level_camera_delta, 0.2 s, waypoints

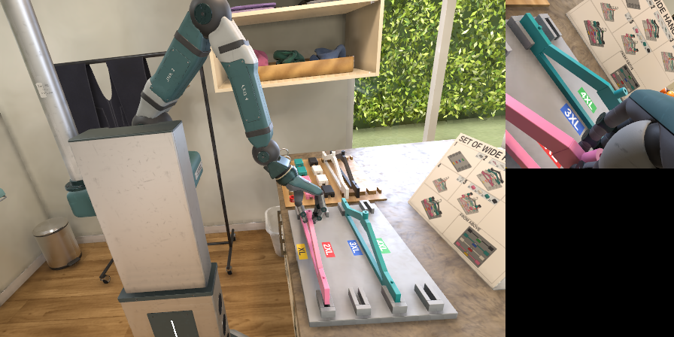R 118 470 695, -2 98 -20, 100 3 4, 8, tips 16 36 125, 22 59 125, 4 58 126. Base. Camera 603, -4 39 92, 99 10 0

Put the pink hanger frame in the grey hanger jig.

R500505498500500501492t500509498i500496499m500495498 B500500500
